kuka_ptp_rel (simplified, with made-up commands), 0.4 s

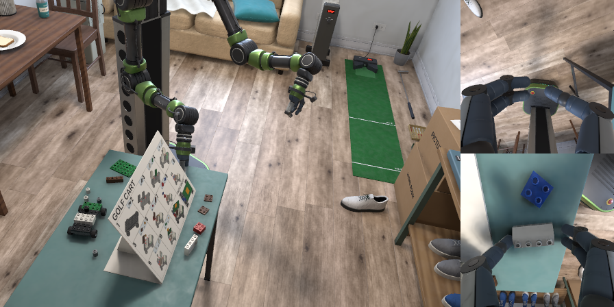R joints 8 -7 106 -28 -70 -133, 457 -326 19, 0 0 -100, -61 80 0, 76, tips 0 -47 146, 12 46 147, -12 47 147. L joints 0 33 77 41 -103 105, 656 151 162, 0 0 -100, 5 -100 0, 20, tips 0 19 129, 12 -18 131, -12 -18 131. Torso joints 622. Base. Camera 1263 -1220 1142, -42 64 -64, 78 62 10

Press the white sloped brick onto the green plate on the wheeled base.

R: PTP_REL {A1 0.77, A2 0.36, A3 -0.82, A4 0.53, A5 0.94, A6 -0.98}
R: GRIP(74.1)
R: SET_thumb({thumb_x 0.0, thumb_y -3.5, thumb_z 0.0})
R: SET_index({index_x 0.0, index_y 3.1, index_z 0.0})
R: SET_middle({middle_x 0.0, middle_y -0.2, middle_z 0.0})
L: GRIP(20.5)
